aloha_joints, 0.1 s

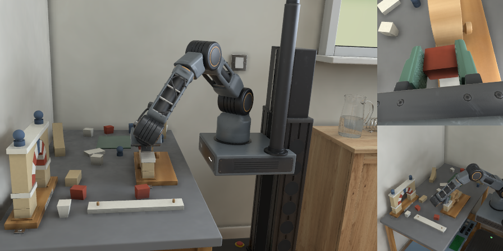R joints -44 47 86 -41 97 149, 435 198 142, 1 -89 -45, -100 -1 -1, 40. Torso joints 466. Base. Camera 504 1375 510, -18 -95 -25, -98 17 5
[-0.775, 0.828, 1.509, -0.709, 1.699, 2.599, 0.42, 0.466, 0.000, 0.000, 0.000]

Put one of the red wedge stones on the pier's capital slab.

[-0.781, 0.834, 1.556, -0.703, 1.694, 2.628, 0.01, 0.466, 0.000, 0.000, 0.000]
